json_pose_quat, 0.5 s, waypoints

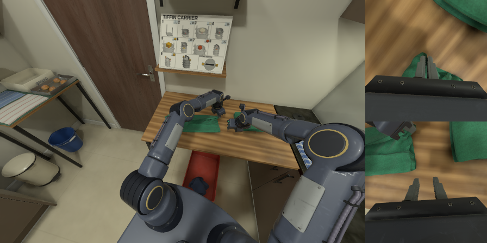R 608 -7 115, 38 19 -90, 45 -89 0, 31. L 744 103 43, 27 -21 -94, -64 -77 0, 4. Base. Head 29 49. Camera 43 38 719, 58 32 -75, 48 -88 0
{"right": {"position": [0.608, -0.007, 0.115], "rotation": [0.052, -0.950, -0.223, -0.213], "gripper": 0.031}, "left": {"position": [0.744, 0.103, 0.043], "rotation": [0.056, 0.927, -0.333, 0.164], "gripper": 0.004}, "base": [0.000, 0.000, 0.000], "head": [0.500, 0.850]}

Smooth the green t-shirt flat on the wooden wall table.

{"left": {"position": [0.740, 0.099, 0.043], "rotation": [0.057, 0.929, -0.329, 0.162], "gripper": 0.003}, "head": [0.502, 0.850]}
